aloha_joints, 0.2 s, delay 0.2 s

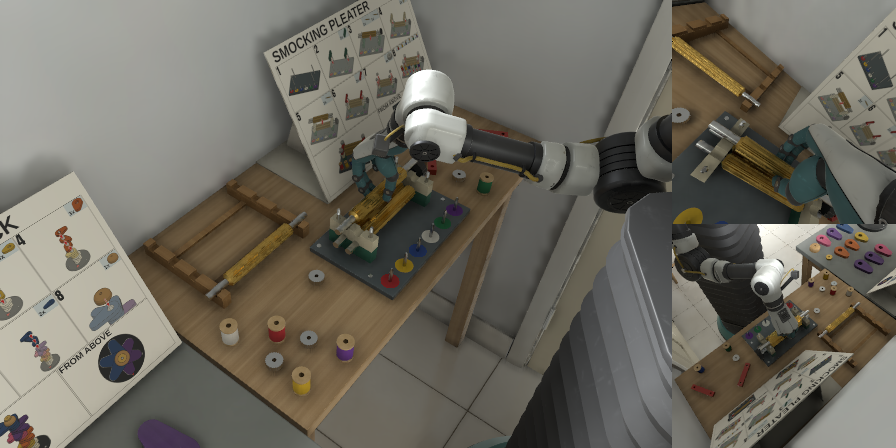R joints 6 19 98 5 -83 33, 432 -373 75, -19 10 -98, 83 -52 -21, 17, tips 14 31 124, 24 63 125, 6 64 125, -10 43 56, -22 42 51. Torso joints 408. Base. Camera 447 419 789, 5 -70 -71, -99 -11 3
[0.109, 0.338, 1.711, 0.088, -1.453, 0.584, 0.18, 0.014, 0.031, 0.124, 0.024, 0.063, 0.125, 0.006, 0.064, 0.125, -0.010, 0.043, 0.056, -0.022, 0.042, 0.051, 0.408, 0.000, 0.000, 0.000]

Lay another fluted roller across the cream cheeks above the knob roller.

[0.107, 0.334, 1.695, 0.083, -1.434, 0.583, 0.03, 0.017, 0.052, 0.117, 0.022, 0.053, 0.121, 0.006, 0.053, 0.121, -0.010, 0.043, 0.056, -0.021, 0.042, 0.051, 0.408, 0.000, 0.000, 0.000]
